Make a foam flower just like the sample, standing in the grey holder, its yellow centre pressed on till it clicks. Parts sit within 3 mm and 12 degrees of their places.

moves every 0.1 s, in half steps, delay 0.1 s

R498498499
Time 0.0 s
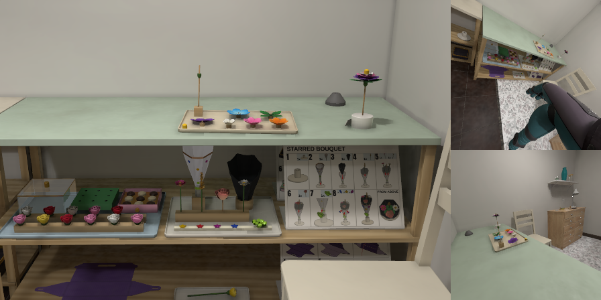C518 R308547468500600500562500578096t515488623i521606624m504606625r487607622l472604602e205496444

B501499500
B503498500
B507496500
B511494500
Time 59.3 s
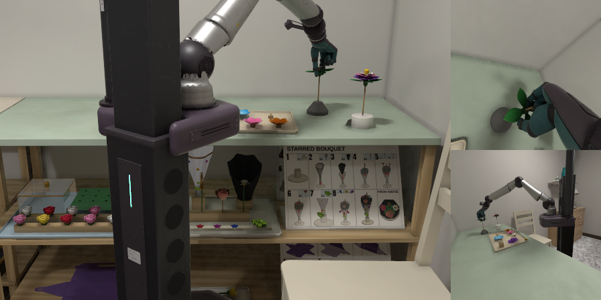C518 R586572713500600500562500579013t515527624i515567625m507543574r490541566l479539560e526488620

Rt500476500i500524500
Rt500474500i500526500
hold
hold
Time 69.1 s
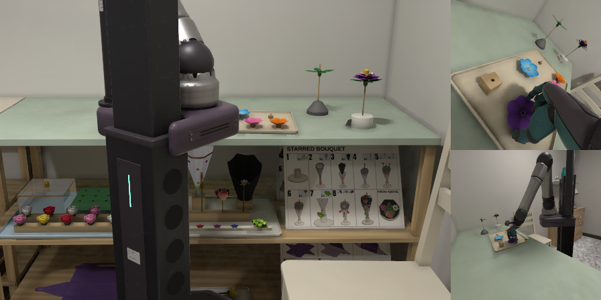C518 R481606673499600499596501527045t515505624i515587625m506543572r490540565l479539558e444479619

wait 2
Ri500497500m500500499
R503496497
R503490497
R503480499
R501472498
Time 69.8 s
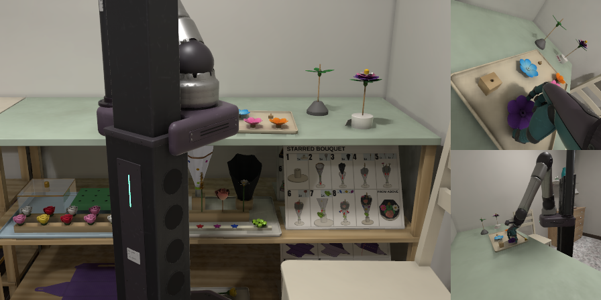C518 R481606673499600499596502527045t515505624i515586625m506543570r490540563l479539557e444478619

R503464499
R516448503502496501500
R532430510502492501500
R559414519501488498500
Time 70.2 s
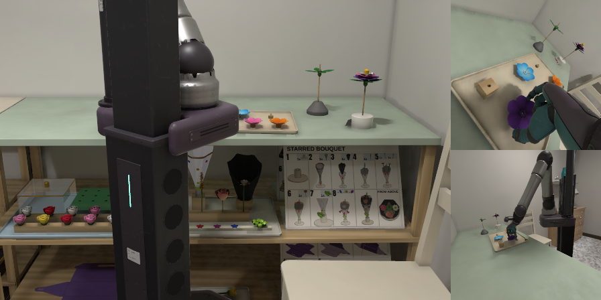C518 R482599674498600500596502528044t515505624i515586625m506543570r490540563l479539557e447475615

R579406528501484498500t500503500i501496500
R596404535501480498500
R604408536500478500500
R610414538500476500500
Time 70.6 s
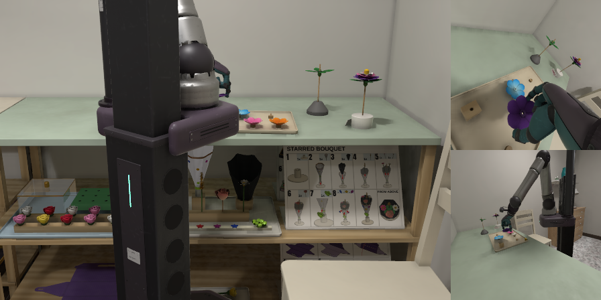C518 R495584679499600500593501537044t515505624i515585625m506543570r490540563l479539557e458467609

R612418538500474500500
R615420539503472499500
R617422542503472499500
R619426541503470499500
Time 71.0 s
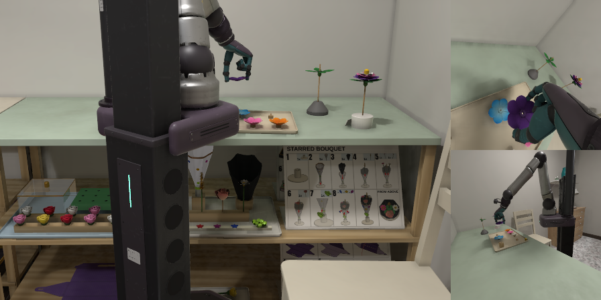C518 R514571685499600499586501550044t515505624i516585625m506543570r490540563l479539557e470463604

R619430541501470498500
R621434541501468498500
R623436542503468499500
R625442543503468499500
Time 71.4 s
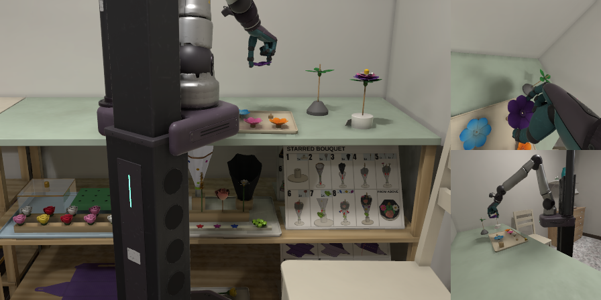C518 R533559693500600499576501565043t515506624i516584625m506543570r490540563l479539557e481462603

R627444543503468499500
R629452544503470499500
R631456544502470501500
R633466545502472501500
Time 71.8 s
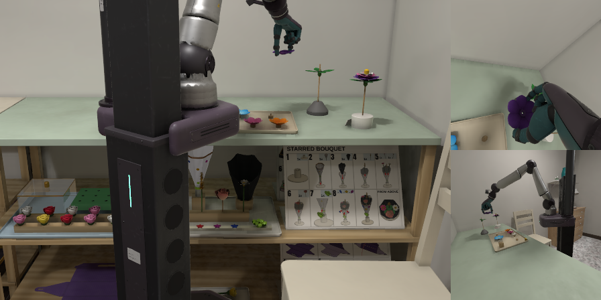C518 R554551700500600500564500577043t515506624i516584625m506543570r490540563l479539557e496465606

R634474546502472501500
R634488546503474499500
R633502545503476499500
R629520544503478499500
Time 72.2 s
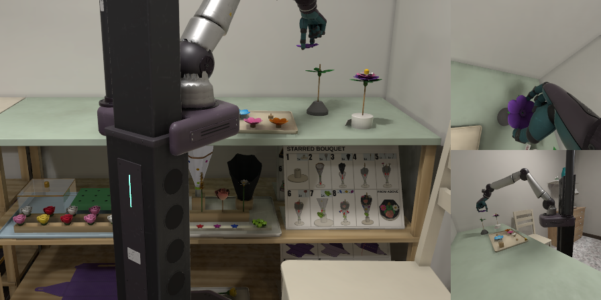C518 R576547709500600500551500586043t515506624i516584625m506543570r490540563l479539557e514474611

R619534541503480499500t501504500i499498500
R601546533503484499500
R580548526503490499500
R554542515501494498500
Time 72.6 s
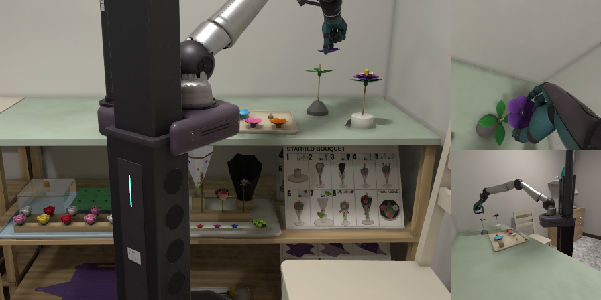C518 R596553715500600500541500591042t516507624i515584625m506543570r490540563l479539557e531491619

R534530511
R517518506
hold
hold
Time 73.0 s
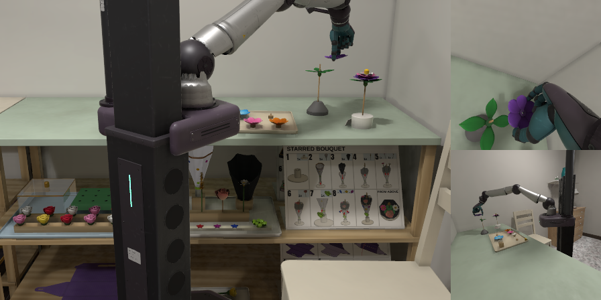C518 R602558718500600500539499592042t516507624i514584625m506543570r490540563l479539557e536502623

hold
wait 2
R497498497
Rt499502500i501497500
hold
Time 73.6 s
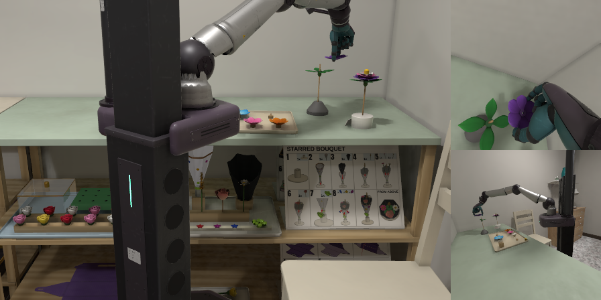C518 R602558718501600500539499592042t516507624i514584625m506543570r490540563l479539557e536503623

hold
R483498493501500503500
R468498488504500506500
R449498481507500511500
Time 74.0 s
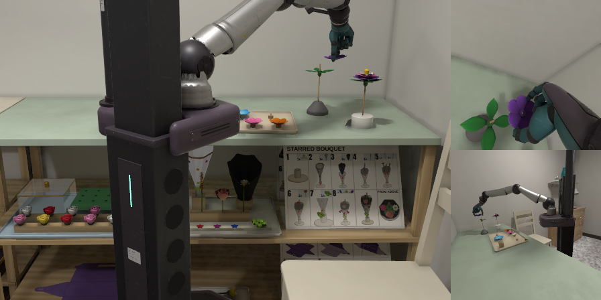C518 R601559717500600501539499592042t515507624i515584625m506543570r490540563l479539557e536502623

R442500477508500513500
R442502477506500513500
R445504480506500513500
R459506485
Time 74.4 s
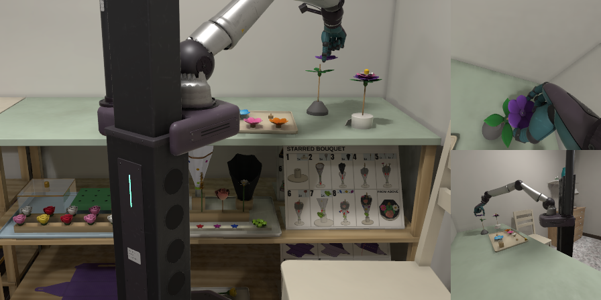C518 R591559714493600505539498592042t515507624i515584625m506543570r490540563l479539557e534493616

R471508491
R483508494501498503500
R493508496
hold
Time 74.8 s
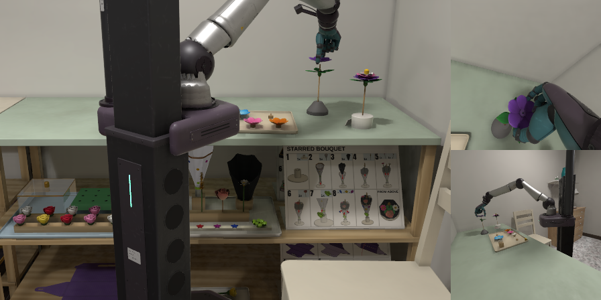C518 R586560713490599506539498592042t515507624i515584625m506543570r490540563l479539557e533489613

R499504496499500502500
hold
hold
Rt501503500i500497500
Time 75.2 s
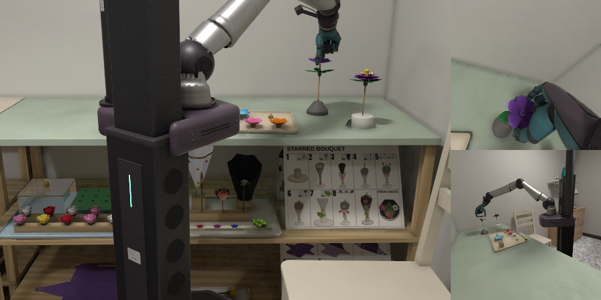C518 R586561713490599506539498592042t515507624i515584625m506543570r490540563l479539557e533489613

hold
R500500500
R500502500
R500506500
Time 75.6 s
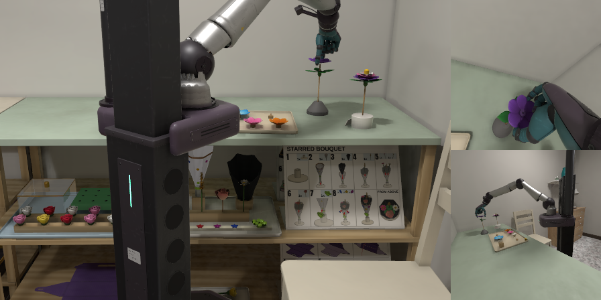C518 R586561713489599506539498592041t516507624i515584625m506543570r490540563l479539557e533490613

R499506497
R499510497
R499514497
R499518497
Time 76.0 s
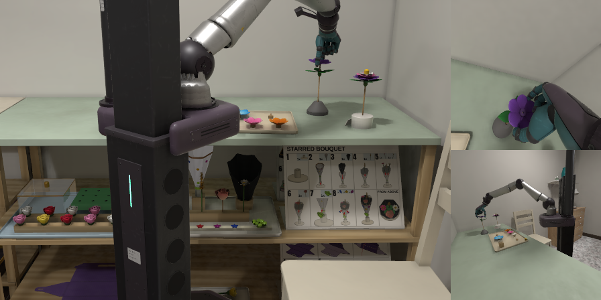C518 R586563713490599506539498592040t516508624i515583625m506543570r490540563l479539557e534490614

R499520497t499503500i500497500
R501518498
R501516498i500501500m500500501
Ri500499500
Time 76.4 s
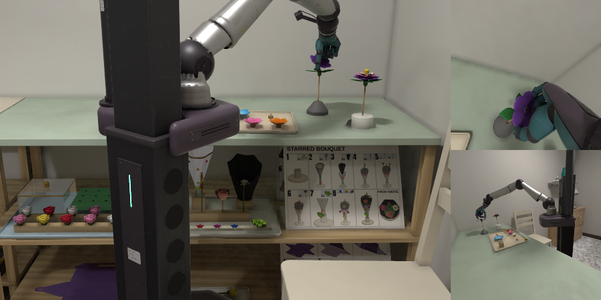C518 R587566713489599506539498592036t515510624i515580625m506543570r490540563l479539557e534491614

hold
R499500497m500500501r500500501l500500501
hold
hold
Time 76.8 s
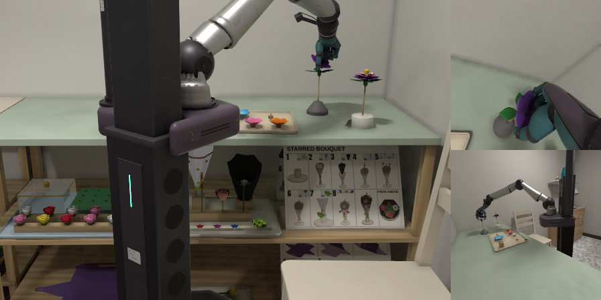C518 R587567713489599506539498592036t515511624i515580625m506543571r490540564l479539558e535491614

R498492499
R498484499m500500501
R499476497
R499474497
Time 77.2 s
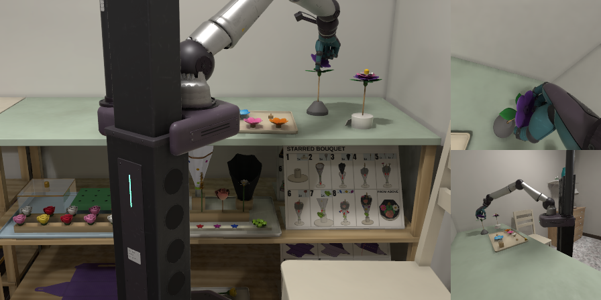C518 R586566713489599506539498592036t515511624i515580625m506543572r490540564l479539558e535491614

R499474497
R501474498
R501474498
R499478497
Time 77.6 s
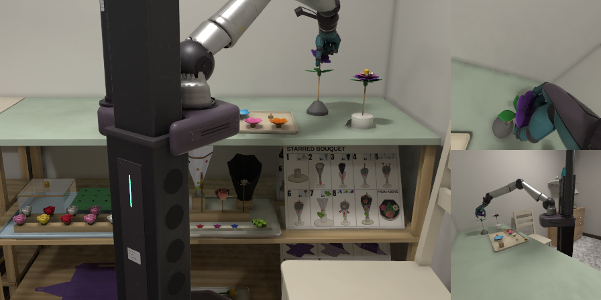C518 R586562713490599506539498592036t515511624i515580625m506543573r490540564l479539558e534490614

R499484497
hold
hold
hold
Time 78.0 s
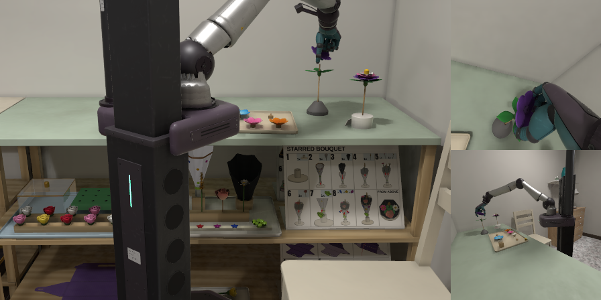C518 R586559713490599506539498592036t515511624i515580625m506543573r490540564l479539558e533489613

R499484497
R494470494501500498500
R470460482
R441466468499500497500
R413492463499500497500
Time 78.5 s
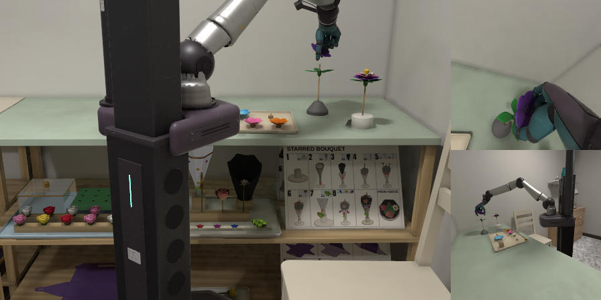C518 R585556713490599506539498592036t515511624i515580625m506543573r490540564l479539558e532487612

R397524469497500495500
R392558484497500495500
R396578498497500495500
R405590514497500495500
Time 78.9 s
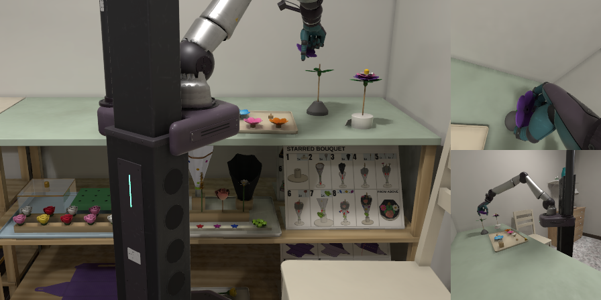C518 R570558708492600505539498592036t515511624i515580625m506543573r490540564l479539558e523477607

R414598527496500494500
R424602539496500494500
R432604547496500494500
R442604555497500495500
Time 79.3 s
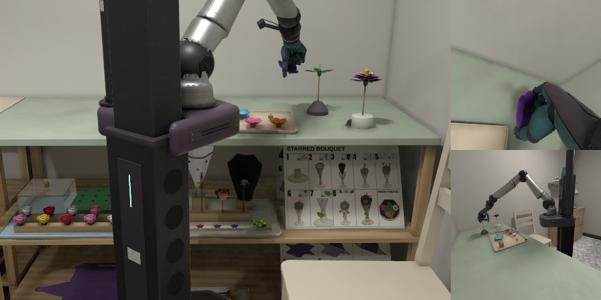C518 R556574712495600503539499592036t515511624i515580625m506543573r490540564l479539558e517478615

R449604561498500493500
R456602564
R463596562499500496500
R470584553499500496500
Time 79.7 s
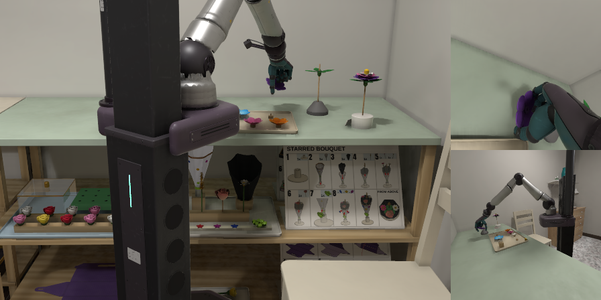C518 R547591722498600501539499592036t515511624i515580625m506543573r490540564l479539558e512487629

R478570543
R484552531
R492534518
R496518507
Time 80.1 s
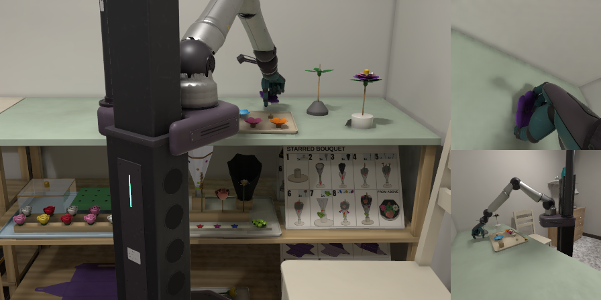C518 R543604730500600501539499592036t515511624i515580625m506543573r490540564l479539558e509497639

hold
hold
hold
hold
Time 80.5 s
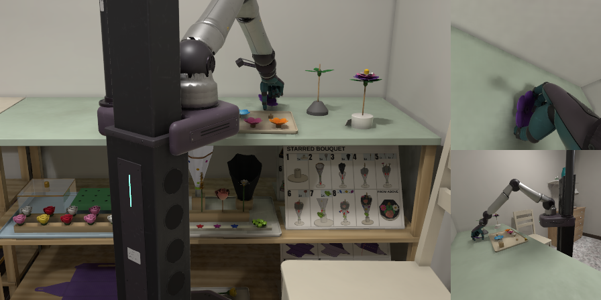C518 R542607731500600501539499592036t515511624i515580625m506543573r490540564l479539558e508499641

hold
R501498498
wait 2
R501498496
hold
Rt500498500i500502500
Rt500495500i500505500
Rt500489500i500513500
Rt500484500i500519500m500500501r500500501l500500501
hold
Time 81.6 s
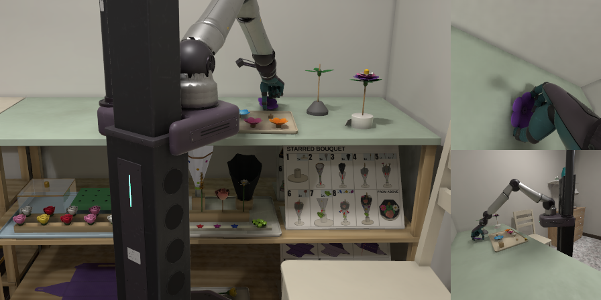C518 R542607731500600501539499592043t515506624i515585625m506543573r490540564l479539558e508499641

R501498498r500500501l500500501
Ri500501500r500500501
hold
Rm500500501
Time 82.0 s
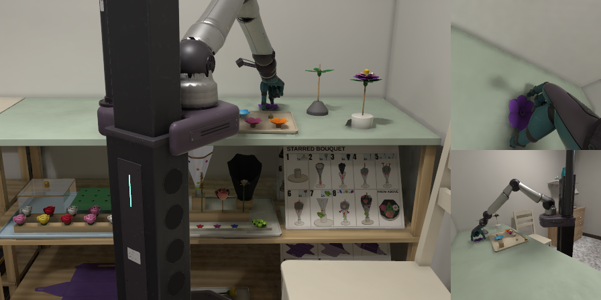C518 R542607731500600501539499592064t515493624i515601625m506543573r490540565l479539559e508499641

hold
hold
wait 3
R501492498
R501482498
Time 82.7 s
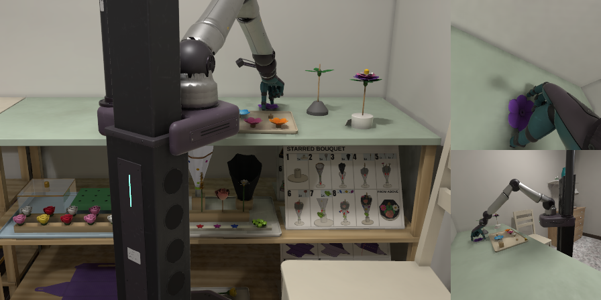C518 R542607731500600501539499592064t515493624i515600625m506543574r490540566l479539559e508499641

R501468498
R499456497
R499456497
R499462497
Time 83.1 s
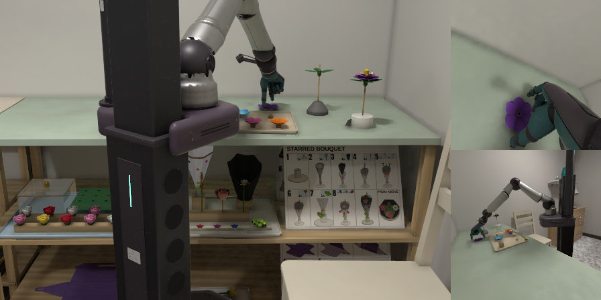C518 R542602731500600501539499592064t515493624i515600625m506543574r490540566l479539559e508497639

R501474498
R501486498
R501492498
hold
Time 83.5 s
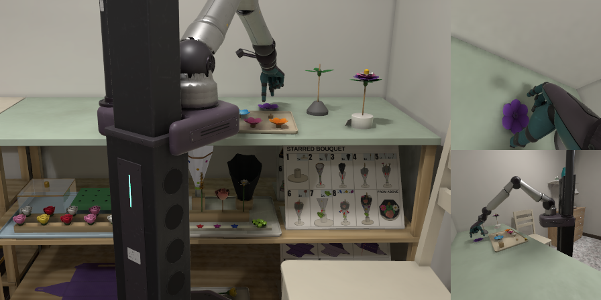C518 R542598731500600501539499592064t515493624i515600625m506543574r490540566l479539559e507494638

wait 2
R503508499t501503501i500496501
R504520499500502500500t500508502i500491502m500500498r500500499l500500499
R504530501500504500500t500503501i500497501m500501500r499500500l500500501
R502536501t500506501i500494501m500500499r500500499l500500499
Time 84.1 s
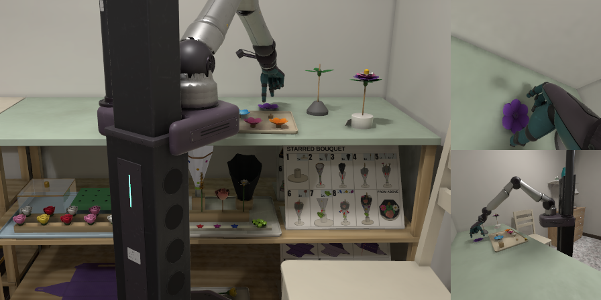C518 R542599731500600501539499592059t515496625i515596626m506543574r490540566l478539559e507495638

R501534498500504500500t500510501i500491501m500500497r500500497l501500497
R501530496t500512501i500488501l501501497
R501522496m500500497r500500497l501501497
R501516498t500493498i500509498m500500503r500500503l500500503
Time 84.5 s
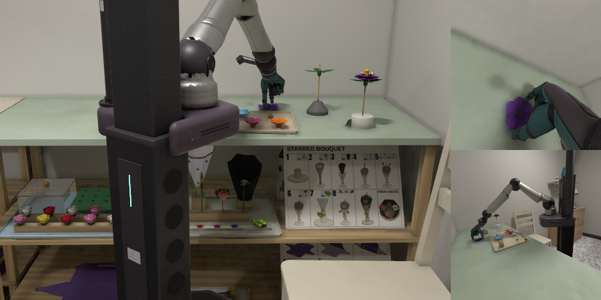C518 R543605731500600501541499591044t515506626i515586627m506543571r490540563l479539557e507498641

Rt500493499i500508499r500500503
Rt500497500i500503500m500500501r500500501l500500501
Rt500504500i500495500m500500497r500500497l500500498
Rt500498499i500503499m500500501r500500501l500500501
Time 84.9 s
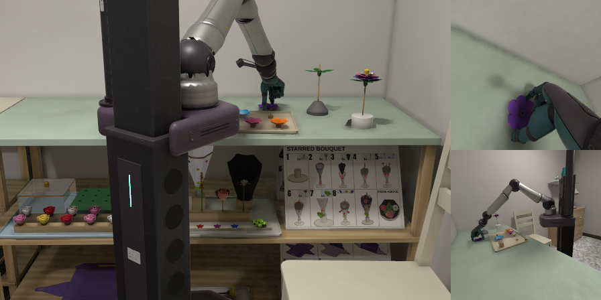C518 R543607732500600501542499591052t515501626i515592627m506543573r490540565l479539559e507500642

Rt500499500i500502500m500500502r500500501l500500501
Rt500505500i500495500m500500499r500501499l500500499
Rt500497499i500502499m500500501r500500501l500500501
Rt500506499i500494499
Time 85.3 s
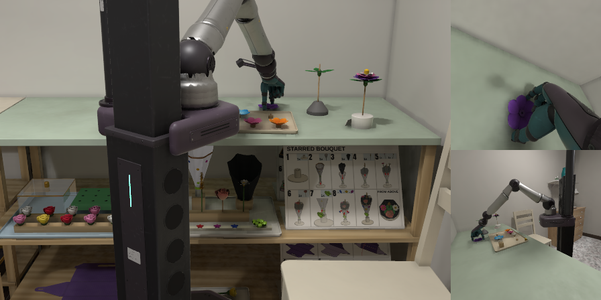C518 R543607732500600501542499591050t515502626i515591627m506543573r490540565l478539558e507500642

Rt500496499i500505499
Rt500501500i500499500m500501499r500500499l501500499
Rt500501500i500498500m500500498
Rm500500497r500501498l501500498
Rt500503500m500500501r500500501l500500501
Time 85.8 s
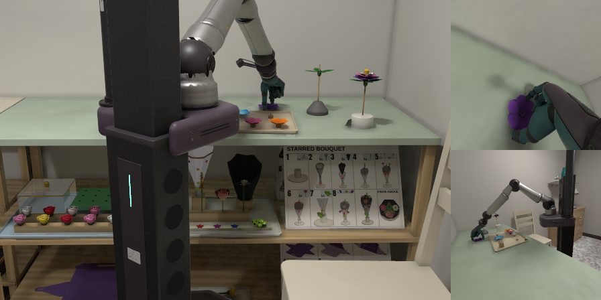C518 R543607732500600501542499591047t515504625i515588626m506543573r490540565l479539558e507500642

Rt500499500i500500499
Rt500501500i500499500m500500501r500500501l500500501
Rt500502500i500498500m500500499r500500499l500500499
Rm500500498r500500498l500500498
Ri500497500m500500498
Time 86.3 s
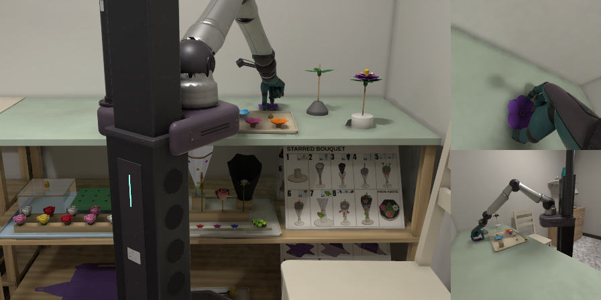C518 R543607732500600501542499591046t515504625i515588625m506543573r490540565l479539559e507500642

R499490497
R499482497r500501499
R501472498t500503500
R501464496
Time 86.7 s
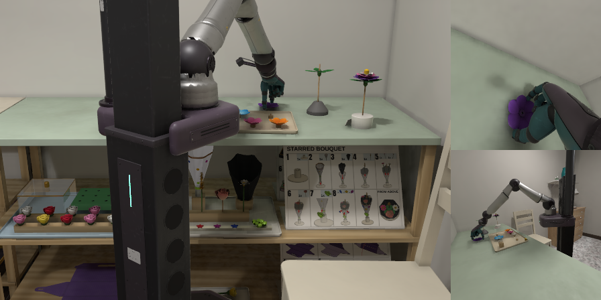C518 R543606732500600501542499591046t515505625i515587625m506543571r490541563l479539557e507499641

R504446495500504500500
R508426494500506500500
R518398491500512500500
R529380488500514500500
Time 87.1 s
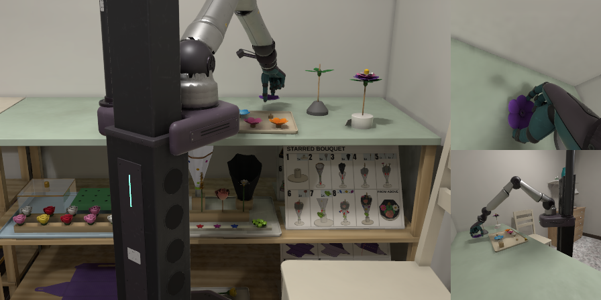C518 R543597731500600501544499590045t515505625i515587625m506543571r490541563l479539557e505495639

R541372484500518500500
R551372479500522500500
R563378474500524500500
R572382471500524500500
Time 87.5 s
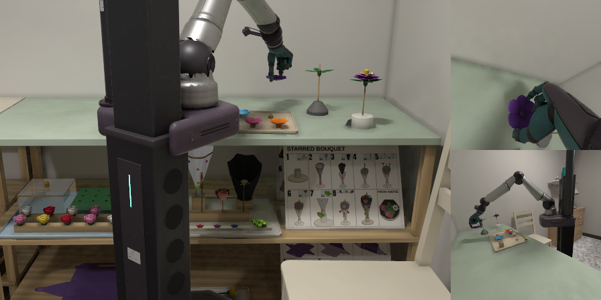C518 R550577729500600501553499585045t515506625i515587625m506543571r490541563l479539557e502486633

R582390468500526500500
R591396464500526500500
R601410461500526500500
R608422457500526500500
